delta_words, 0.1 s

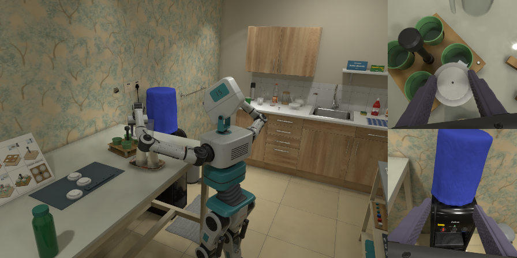R 122 589 2303, -73 40 55, 60 0 80, 74. L -386 699 1818, -16 87 47, 95 1 31, 56. Base. Camera 1920, 1 34 94, 100 -2 0

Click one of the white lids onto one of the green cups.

R left 1 near 1 tipaway 0 L right 7 down 8 away 9 tipaway 1 cw 2 close 9 B500500500
